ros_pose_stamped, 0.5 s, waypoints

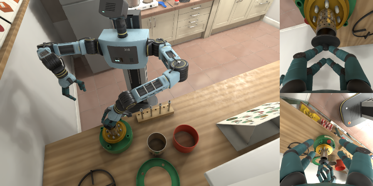R 436 -210 1024, 10 21 -97, -91 42 0, 61, tips 18 -38 131, 19 39 131, -19 38 131, -19 -38 131. L 559 -11 958, 16 -63 -76, 97 24 0, 11, tips 18 12 131, 19 -15 131, -19 -6 131, -19 6 130. Base. Camera 886 290 1650, -60 -17 -78, -16 98 -9
right_pose: {position: {x: 0.4357, y: -0.2097, z: 1.0244}, orientation: {x: -0.536, y: 0.836, z: 0.062, w: 0.099}}
right_gripper: {position: 0.0608}
right_thumb: {thumb_x: 0.0183, thumb_y: -0.0385, thumb_z: 0.1307}
right_index: {index_x: 0.0186, index_y: 0.0385, index_z: 0.1310}
right_middle: {middle_x: -0.0186, middle_y: 0.0380, middle_z: 0.1311}
right_ring: {ring_x: -0.0186, ring_y: -0.0381, ring_z: 0.1309}
left_pose: {position: {x: 0.5587, y: -0.0108, z: 0.9576}, orientation: {x: 0.580, y: 0.739, z: -0.210, w: 0.272}}
left_gripper: {position: 0.0111}
left_thumb: {thumb_x: 0.0182, thumb_y: 0.0120, thumb_z: 0.1315}
left_index: {index_x: 0.0186, index_y: -0.0153, index_z: 0.1310}
left_middle: {middle_x: -0.0186, middle_y: -0.0062, middle_z: 0.1305}
left_ring: {ring_x: -0.0186, ring_y: 0.0062, ring_z: 0.1304}
base: {forward: 0.0000, left: 0.0000, turn_left: 0.000}

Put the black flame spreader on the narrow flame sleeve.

right_pose: {position: {x: 0.4358, y: -0.2096, z: 1.0243}, orientation: {x: -0.536, y: 0.836, z: 0.063, w: 0.099}}
right_gripper: {position: 0.0611}
right_thumb: {thumb_x: 0.0188, thumb_y: -0.0385, thumb_z: 0.1308}
right_index: {index_x: 0.0186, index_y: 0.0384, index_z: 0.1309}
right_middle: {middle_x: -0.0186, middle_y: 0.0390, middle_z: 0.1311}
right_ring: {ring_x: -0.0186, ring_y: -0.0386, ring_z: 0.1308}
left_pose: {position: {x: 0.5600, y: -0.0097, z: 0.9438}, orientation: {x: 0.580, y: 0.739, z: -0.211, w: 0.271}}
left_gripper: {position: 0.0000}
left_thumb: {thumb_x: 0.0182, thumb_y: 0.0072, thumb_z: 0.1300}
left_index: {index_x: 0.0186, index_y: -0.0070, index_z: 0.1277}
left_middle: {middle_x: -0.0186, middle_y: -0.0006, middle_z: 0.1283}
left_ring: {ring_x: -0.0186, ring_y: 0.0005, ring_z: 0.1282}
base: {forward: 0.0000, left: -0.0001, turn_left: 0.000}
